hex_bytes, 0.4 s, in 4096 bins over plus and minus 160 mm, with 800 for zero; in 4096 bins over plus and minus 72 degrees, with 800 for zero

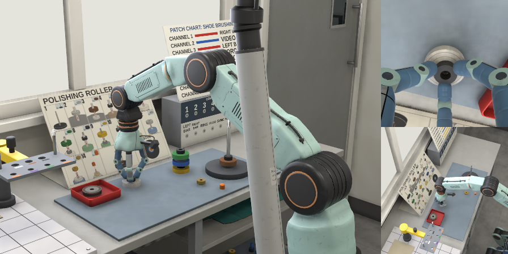R -183 618 1500, 1 100 0, -84 1 -54, 22, tips 0 -19 146, 18 10 146, -16 9 146. Base. Camera 1457, 0 29 96, 100 0 0

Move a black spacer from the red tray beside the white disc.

800800800800800800BBC8006F682F90B89783F6E38A884A800800800
